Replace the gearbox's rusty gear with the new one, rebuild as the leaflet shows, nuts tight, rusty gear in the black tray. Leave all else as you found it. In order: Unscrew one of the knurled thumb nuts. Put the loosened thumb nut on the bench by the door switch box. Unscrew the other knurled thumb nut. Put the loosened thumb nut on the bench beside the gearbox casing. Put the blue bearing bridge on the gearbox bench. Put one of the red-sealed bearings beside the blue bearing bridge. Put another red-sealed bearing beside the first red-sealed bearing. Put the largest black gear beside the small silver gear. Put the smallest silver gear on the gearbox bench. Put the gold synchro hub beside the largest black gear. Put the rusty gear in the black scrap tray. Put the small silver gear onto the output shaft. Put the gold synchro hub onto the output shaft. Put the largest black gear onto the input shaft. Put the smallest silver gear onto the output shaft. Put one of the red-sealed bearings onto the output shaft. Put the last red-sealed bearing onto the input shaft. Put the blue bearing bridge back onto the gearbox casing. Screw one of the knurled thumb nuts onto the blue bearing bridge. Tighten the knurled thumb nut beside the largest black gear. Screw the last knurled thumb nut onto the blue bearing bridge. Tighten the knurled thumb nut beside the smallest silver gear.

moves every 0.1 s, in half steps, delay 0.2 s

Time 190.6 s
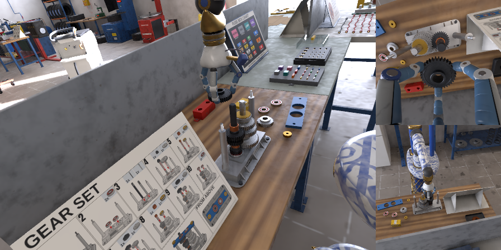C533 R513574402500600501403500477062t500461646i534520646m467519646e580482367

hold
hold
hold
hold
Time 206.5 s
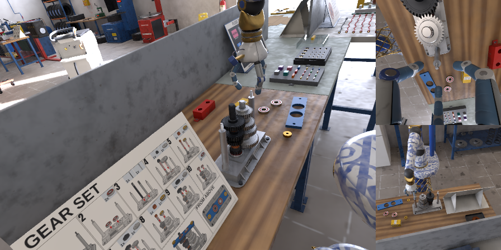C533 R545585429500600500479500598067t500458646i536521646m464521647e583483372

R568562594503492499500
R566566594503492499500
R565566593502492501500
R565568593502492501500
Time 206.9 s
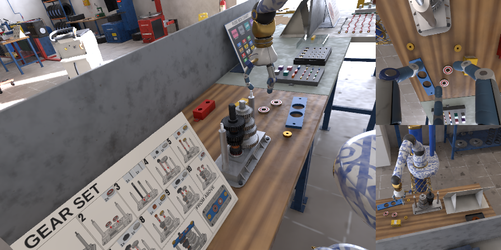C533 R559598450500600500473501596068t500458646i536521646m464521647e585494388

R564570590502494501500
R560568584
R554562577503498499500
R539546556503498499500
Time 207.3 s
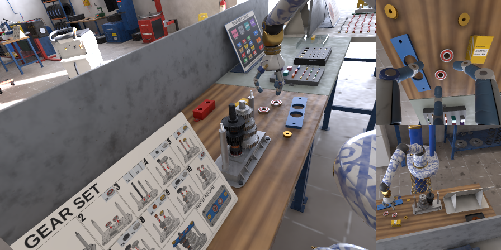C533 R573612469500600499469501595068t500458646i536521646m464521647e590510404

R522530535
R510514517
hold
hold
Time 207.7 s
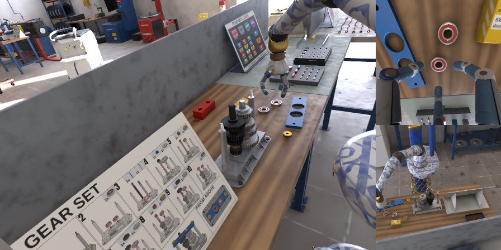C533 R580621480500600499468501595068t500458646i536521646m464521647e593520410

hold
hold
R498512499t500502500i498499500m502498500
R496526498i496498499m504498499
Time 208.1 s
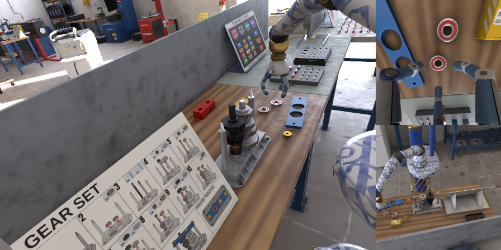C533 R580621480500600500468500595068t500458646i536521646m464521647e593520410

R496542498t500510498i487493497m513492497
R498550499502498501500t500501500i498499500m502499500
R500546500t500509499i490494498m510494498
R500532500t500496502i506503502m495503502
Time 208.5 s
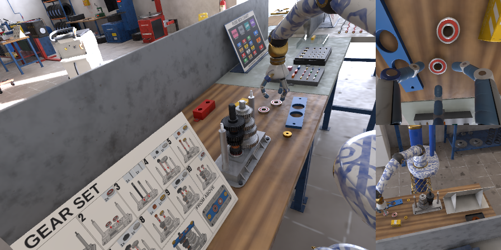C533 R580629480500600500467500595051t500465645i528517645m472516645e592525412

R500516500500500500500t500497501m495503501
R500504500
hold
hold
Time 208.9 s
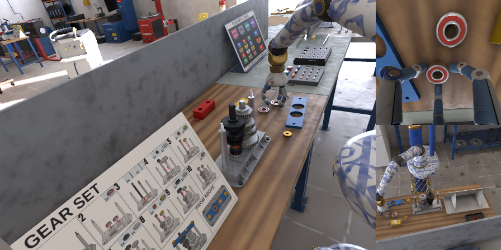C533 R580634480500600500467500594058t500462647i532519646m468518646e592528412

Rt500503500i497498500m502499500
R500500500t500505500i495497500m504498500
Rt500505500
Rt500505500i495497500m504498500
Rt500505500i495497500m504498500
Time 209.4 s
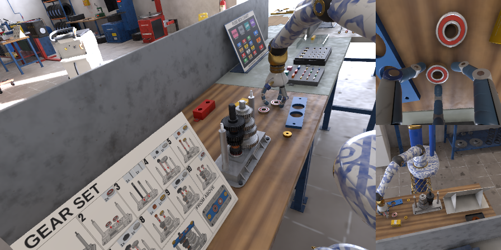C533 R580634480500600500467500594055t500465647i530518647m469518646e592528412

Rt500505500m504498500
Rt500499500i495497500m504498500
Ri499500500m504498500
Rt500502500i498499500m501499500
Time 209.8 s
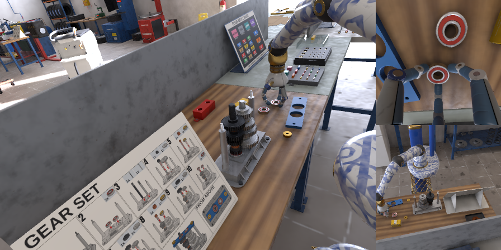C533 R580634480500600500467500594045t500470647i526515647m473516646e592528412

Rt500508498i492496497m507496498
Rt500513496i486492494m512493495
Rt500515495i482490492m516490493
Ri483489492
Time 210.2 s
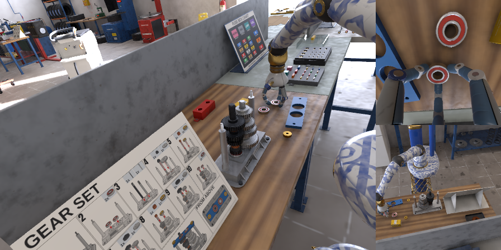C533 R580634480500600500467500594042t500470646i524515647m475515646e592528412

Rm516491493
hold
hold
R500484500
R499466497
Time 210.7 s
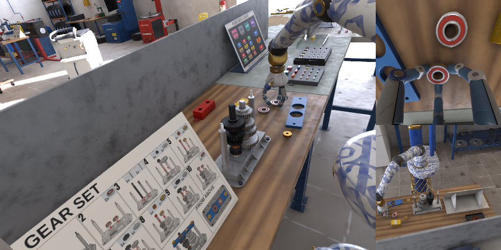C533 R580634480500600500467500594041t500471646i524515646m476514646e592528412

R494440489
R485418478
R473404460500498500500
R461402444
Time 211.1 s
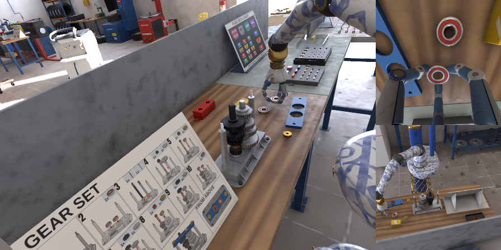C533 R579625479500600501467499594041t500471646i524515646m476514646e592518409

R451408431498496499500
R447416425
R443422419497494501500
R441426414497492501500
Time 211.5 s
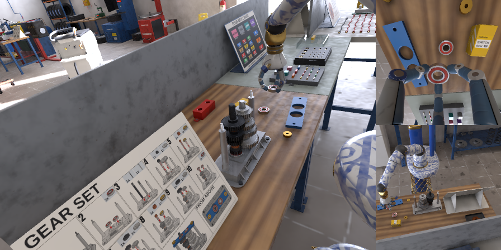C533 R570606467500600501465499594041t500471646i524515646m476514646e588500396

R440430411498492499500
R438436410498494499500
R435442409497494501500
R435446407497494501500
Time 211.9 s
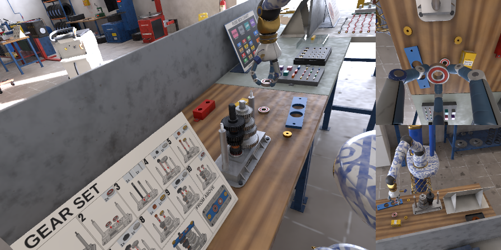C533 R557589446500600501460499591041t500471646i524515646m476514646e586487381

R434452404498496499500
R433458402498496499500
R437472408
R445486420
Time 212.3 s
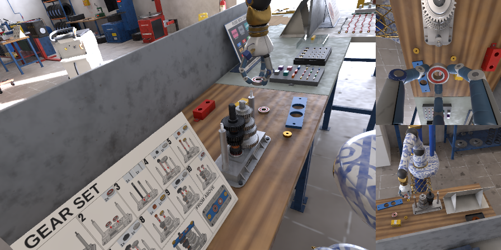C533 R545580429500600501457499590041t500471646i524515646m476514646e586479367

R462504447i484490493m516492493
R479516472
R493514491
hold
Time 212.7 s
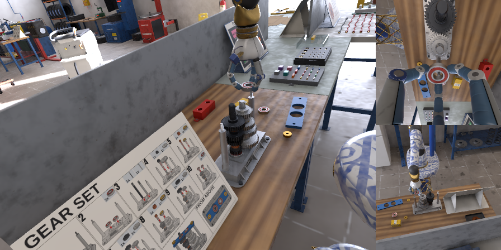C533 R536578414500600501456499590041t500471646i524515646m476515646e585478362

hold
hold
hold
hold
hold
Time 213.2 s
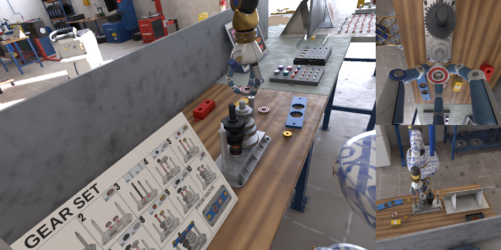C533 R535580414500600500456500590041t500471646i524515646m476515646e584478362

R493494491
R484492480
R474498469500498500500
R470506468
R479516478
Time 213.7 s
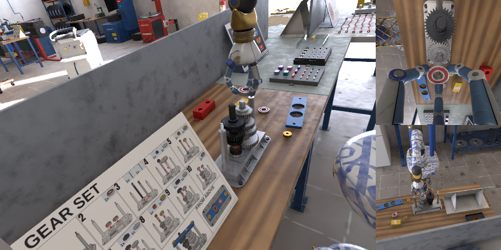C533 R532579410500600500456500590041t500471646i524515646m476515646e584477361

R493522491
R499522497
R500516500
R500508500
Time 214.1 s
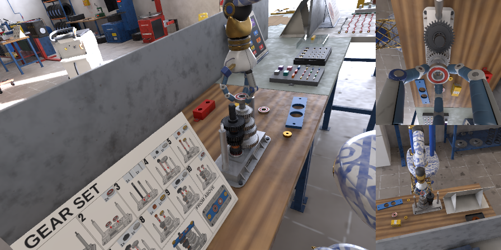C533 R530583407500600500455500589041t500471646i524515646m476515646e582478361

hold
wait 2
R500510500
R500522500
R500524500
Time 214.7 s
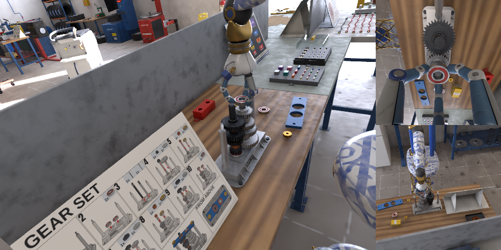C533 R530585407500600500455500589041t500471646i524515646m476515646e581479361

R500518500
R500510500
hold
hold
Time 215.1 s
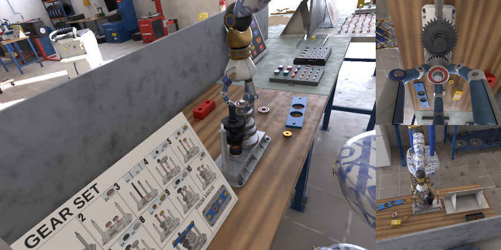C533 R529589407500600500455500589041t500471646i524515646m476515646e579480362

Rt500510497i487493495m511494496
Rt500503499i496497499m504498499
R500500500t500499500i501500500m499500500
R500496500t500499500i501500500m499501500
R500484500t500498500i501501500m499501500
R502466501t500498500i502501500m499501500
R507448509t500494500i506503500m495502500
R514442523t500493500i507504500m493503500
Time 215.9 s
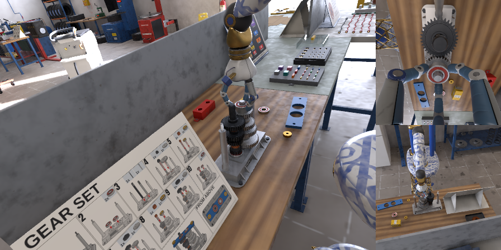C533 R529586407500600500455500589046t500468647i526516647m474516646e581479361

R528462556498496499500i506503500
R546494585498494499500m496502500
R556522602500492500500
R559540606501488498500
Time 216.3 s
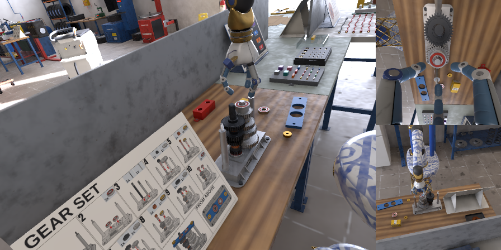C533 R534578415500600500454500589060t500462647i533519647m468519646e584479364

R559554606501484498500
R558562603502482501500
R556568598502482501500
R555574595502482501500
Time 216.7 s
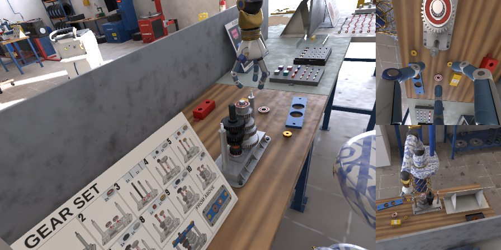C533 R547589440500600499444501583061t500461647i533520647m467520646e584487379

R550582591502484501500
R546588585502486501500
R540590574503490499500
R532588557503494499500
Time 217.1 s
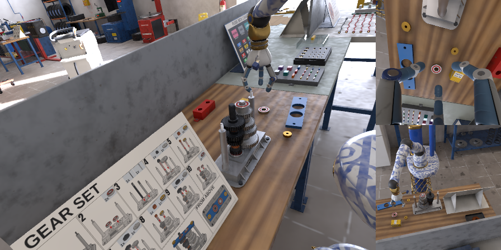C533 R557603457500600499436501576062t500461647i534520647m467520646e585501396

R520572535
R508548517504498502500
R500524504
hold
